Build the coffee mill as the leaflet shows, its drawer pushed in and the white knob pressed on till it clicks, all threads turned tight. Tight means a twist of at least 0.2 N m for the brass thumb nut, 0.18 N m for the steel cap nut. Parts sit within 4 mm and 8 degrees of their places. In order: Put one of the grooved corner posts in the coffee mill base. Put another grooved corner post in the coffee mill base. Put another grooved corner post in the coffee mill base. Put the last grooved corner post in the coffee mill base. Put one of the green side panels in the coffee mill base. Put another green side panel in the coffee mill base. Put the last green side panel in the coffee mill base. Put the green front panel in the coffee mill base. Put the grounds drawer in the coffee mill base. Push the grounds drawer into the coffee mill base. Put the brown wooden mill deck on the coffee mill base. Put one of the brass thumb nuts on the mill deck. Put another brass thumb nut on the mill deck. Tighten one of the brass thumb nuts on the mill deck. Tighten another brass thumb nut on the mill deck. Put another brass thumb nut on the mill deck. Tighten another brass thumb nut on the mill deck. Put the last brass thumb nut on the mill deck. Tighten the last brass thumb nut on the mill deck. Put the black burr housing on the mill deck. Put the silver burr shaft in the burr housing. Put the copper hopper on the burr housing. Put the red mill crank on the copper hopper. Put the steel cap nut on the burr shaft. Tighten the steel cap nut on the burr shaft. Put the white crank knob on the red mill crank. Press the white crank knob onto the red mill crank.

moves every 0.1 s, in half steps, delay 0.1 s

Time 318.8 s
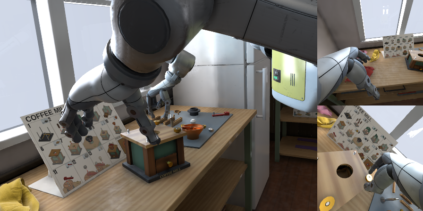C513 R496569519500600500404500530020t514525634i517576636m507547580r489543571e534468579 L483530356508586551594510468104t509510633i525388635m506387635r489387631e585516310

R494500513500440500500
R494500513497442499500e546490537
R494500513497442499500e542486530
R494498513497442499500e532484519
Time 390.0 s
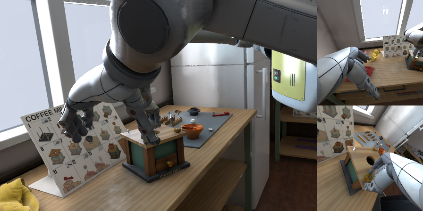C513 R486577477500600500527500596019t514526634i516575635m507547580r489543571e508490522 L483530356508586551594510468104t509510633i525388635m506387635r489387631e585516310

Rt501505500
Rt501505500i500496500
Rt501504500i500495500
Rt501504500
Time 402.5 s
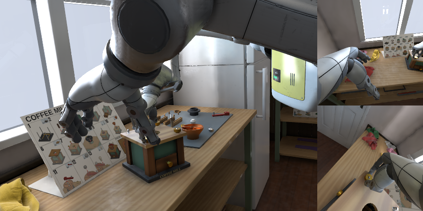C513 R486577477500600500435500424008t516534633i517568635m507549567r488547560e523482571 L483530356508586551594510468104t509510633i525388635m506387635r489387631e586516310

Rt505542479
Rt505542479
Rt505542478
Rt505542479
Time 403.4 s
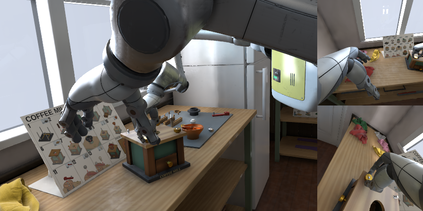C513 R485577477500600500418500442009t516533633i518568635m507549567r488547560e522487571 L483530356508586551594510468104t509510633i525388635m506387635r489387631e586516310

R503496501498514501500t505543478
Rt505543478
R501498502t505543478
Rt505539482i507461480
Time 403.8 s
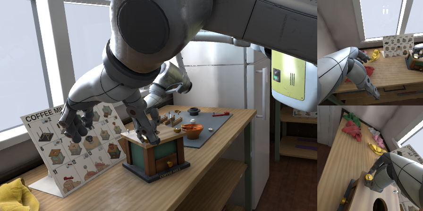C513 R485577477500600499412499452009t516533633i518568635m507549567r488547560e522489570 L483530356508586551594510468104t509510633i525388635m506387635r489387631e585516310

Rt502519494i502481493
Rt500500499i500501500
R502498503500502500500t500500499
R502498503500500500500i500501500
R502498503500484500500t500501500i500501500
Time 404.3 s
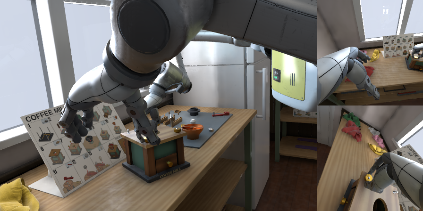C513 R485577477500600500412499452012t515531633i518569635m507549567r488547560e522489570 L483530356508586551594510468104t509510633i525388635m506387635r489387631e586516310

R501498502500462500500t500499500i500501500e507480507
R502498503500464500500t499495500i500505500m500499502r500499502
Rt499494501i499506500m500499506r501498506
R503498501500496500500t499496501i499504500m499499506r501497507
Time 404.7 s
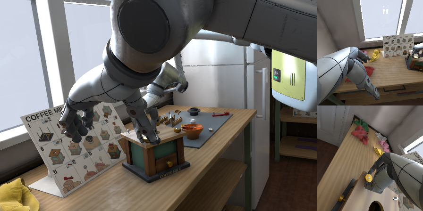C513 R485577477500600500423500436015t515529633i518572635m507549568r488547560e523486572 L483530356508586551594510468104t509510633i525388635m506387635r489387631e585516310

Rt500499500i499501500m499500507r500498507
R501498502t500502500i499500500m499499508r500499506
Rt501505500i500497500
Ri500496500m500500503
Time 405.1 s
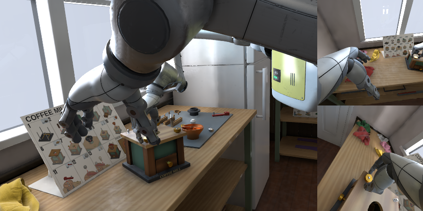C513 R485577477500600500424500435020t514526634i517576635m506547577r489544569e523486572 L483530356508586551594510468104t509510633i525388635m506387635r489387631e585516310

Rt501504500i500496500
Rt501504500i500496500
Ri500496500
Rt500499500i500495500
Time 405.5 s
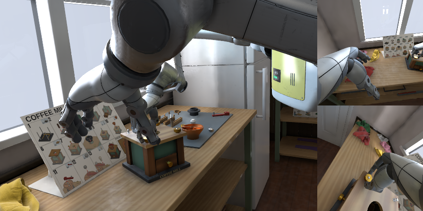C513 R485577477500600500424500435013t515531634i517572635m507547580r489544571e523486572 L483530356508586551594510468104t509510633i525388635m506387635r489387631e585516310

Ri500495500
Rt501512497i501489497m500500499r500500499
Rt503529490i504473489m500500497r500500497
Rt506543480i508460478m500500496
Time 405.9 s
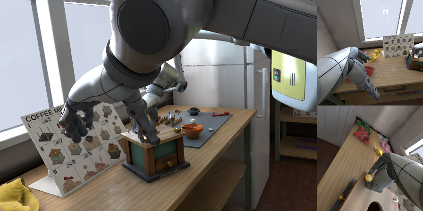C513 R485577477500600500424500435010t515532634i517568635m507547579r489544571e523486572 L483530356508586551594510468104t509510633i525388635m506387635r489387631e585516310

R504498502500506500500t506544478i509459476r500500497
R504498502500514500500t506545478i509458476m500500497r500500497
R506498501498526501500t506544478m500500497r500500497
R506498501500536500500t506544477m500500497r500500497
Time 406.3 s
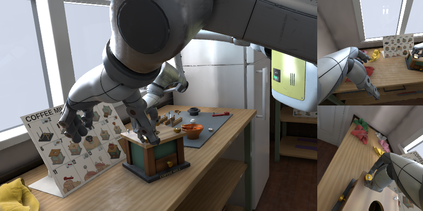C513 R485577477500600500420500440008t516533634i517567635m507547575r489544566e523487572 L483530356508586551594510468104t509510633i525388635m506387635r489387631e586516310

R504498499500540500500t505544477m500500497r500501497
R504498499500542500500t506544477m500500497r500501497e483510475
R503498501500532500500t506544477m500500497r500501497
Rt506544477m500500497
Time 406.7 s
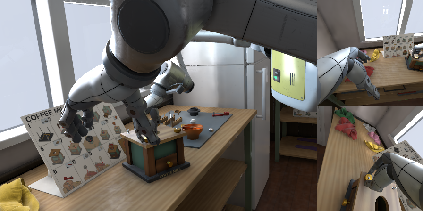C513 R486577477500600500407500464008t516533634i518568635m507547571r489545563e521490569 L483530356508586551594510468104t509510633i525388635m506387635r489387631e586516310

R504498502t506545477m500501497r500501498
Rt506545477
Rt505541480i506461479r500501499
Rt502520493i502481493
Rt500499500i499500500m500499501r500499501
Ri500501500r500499501
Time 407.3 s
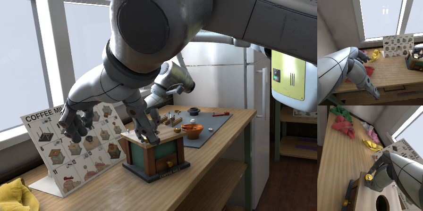C513 R485577477500600500406500466009t516533634i519568635m507548568r489546560e520490568 L483530356508586551594510468104t509510633i525388635m506387635r489387631e586516310

hold
Rt500500499i500500499
Rt500499500i500501500
Rt499495500i499505500m500500502r500500502
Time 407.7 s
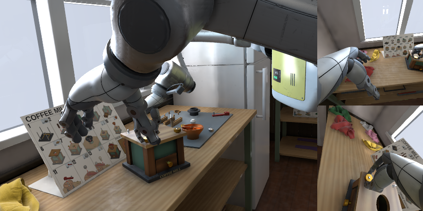C513 R486576477500600500405500467012t515530634i518571635m507547569r489545561e520490568 L483530356508586551594510468104t509510633i525388635m506387635r489387631e585516310

Rt499494500i499507500m500499506r500499505
Rt499496500i498505500m500500507r500499506
Rt500499500i499501500m500500507r500499506
Ri499498500m500500505r500499505
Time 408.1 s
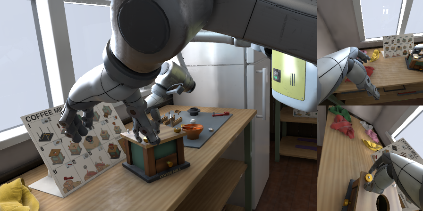C513 R486576477500600500405500468021t514525634i517577636m507547575r489544567e520490568 L483530356508586551594510468104t509510633i525388635m506387635r489387631e585516310

Rt500501500
Rm500500502r500500502
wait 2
Rt500497500i500502500
Rt499494500i500506500
Rt499493500i500506500
